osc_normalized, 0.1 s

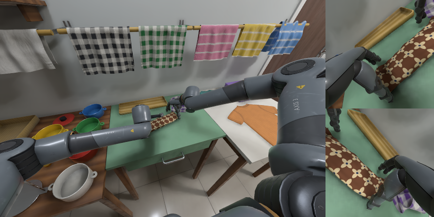R 638 -259 812, -1 1 -100, 93 37 -1, 90, tips 17 -6 124, 28 100 125, 6 100 125, -13 40 67. L 580 -47 814, 0 0 -100, -100 -9 0, 95, tips 17 9 123, 29 -101 125, 6 -103 125, -13 -40 67. Base. Head -17 40. Camera 131 -25 1318, 73 -23 -64, -30 -95 0

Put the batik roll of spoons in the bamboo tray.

[0.000, 0.000, -0.011, 0.000, 0.000, 0.000, -0.87, 0.000, 0.000, 0.000, 0.000, 0.000, 0.000, 0.000, 0.000, 0.000, 0.000, 0.000, 0.000, 0.000, 0.000, -0.010, 0.000, 0.000, 0.000, -0.98, 0.000, 0.000, 0.000, 0.000, 0.000, 0.000, 0.000, 0.000, 0.000, 0.000, 0.000, 0.000, 0.000, 0.000, 0.000, 0.000, 0.000]
